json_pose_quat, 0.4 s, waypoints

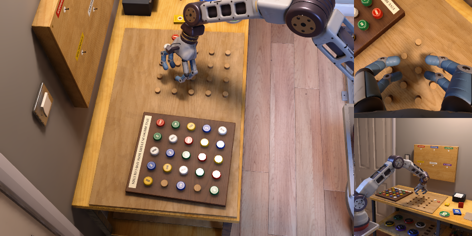R 1009 -157 71, 33 37 -87, 73 -68 -1, 46, tips 18 -31 131, 18 31 131, -18 31 131, -18 -31 131. Base. Camera 821 720 1370, 11 -47 -88, -99 -11 -6
{"arm": {"position": [1.009, -0.157, 0.071], "rotation": [0.107, -0.887, -0.386, -0.231], "gripper": 0.046, "thumb": [0.018, -0.031, 0.131], "index": [0.018, 0.031, 0.131], "middle": [-0.018, 0.031, 0.131], "ring": [-0.018, -0.031, 0.131]}, "base": [0.000, 0.000, 0.000]}

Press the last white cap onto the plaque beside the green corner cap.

{"arm": {"position": [1.062, -0.275, 0.064], "rotation": [0.084, -0.914, -0.316, -0.240], "thumb": [0.018, -0.031, 0.130]}}
